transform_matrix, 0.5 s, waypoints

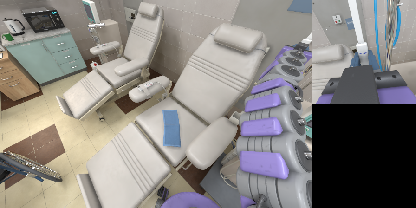R 799 -227 1387, 89 -46 0, -46 -89 0, 27. Base. Head 22 48. Camera 47 169 1625, 62 25 -74, 38 -93 0
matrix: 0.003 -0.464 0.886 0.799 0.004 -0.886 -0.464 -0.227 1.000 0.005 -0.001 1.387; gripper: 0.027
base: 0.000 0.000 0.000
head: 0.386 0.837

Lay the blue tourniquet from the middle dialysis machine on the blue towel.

matrix: 0.005 -0.463 0.886 0.799 0.008 -0.886 -0.463 -0.226 1.000 0.009 -0.001 1.403; gripper: 0.000
base: 0.000 0.000 0.001
